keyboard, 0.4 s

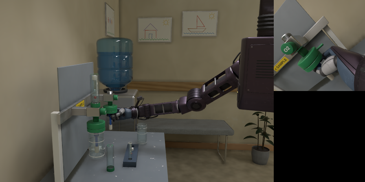R -128 299 1076, -55 8 -83, -83 0 55, 4, tips 13 27 104, 15 48 105, 5 38 52, -8 35 47, -18 35 43. Base. Camera 519, 0 16 99, 100 0 0

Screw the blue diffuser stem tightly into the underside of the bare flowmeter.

> w1 q1 x4 thumb 1 -4 1 index -1 4 2
